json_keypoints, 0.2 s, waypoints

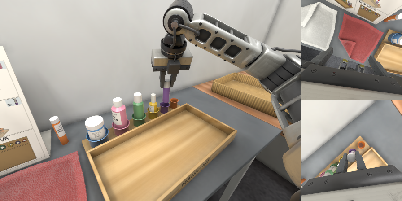R 464 -316 135, 31 -14 -94, -40 -92 1, 23. L 327 164 200, 0 0 -100, 16 -99 0, 110. Base. Head -31 31. Camera 118 -46 326, 74 -44 -51, -51 -86 0
{"right": {"points": [426.6, -298.6, 247.2, 472.8, -296.0, 134.4, 455.5, -335.6, 134.7]}, "left": {"points": [326.9, 163.9, 319.9, 337.7, 99.6, 200.0, 316.8, 227.9, 199.8]}, "base": [0.0, 0.0, 0.000], "head": [-0.534, 0.539]}

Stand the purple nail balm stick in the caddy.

{"right": {"points": [428.5, -297.3, 247.3, 474.6, -295.9, 134.6, 458.5, -332.7, 134.8]}, "left": {"points": [326.8, 163.9, 320.0, 337.6, 99.5, 200.1, 316.8, 227.8, 199.8]}}
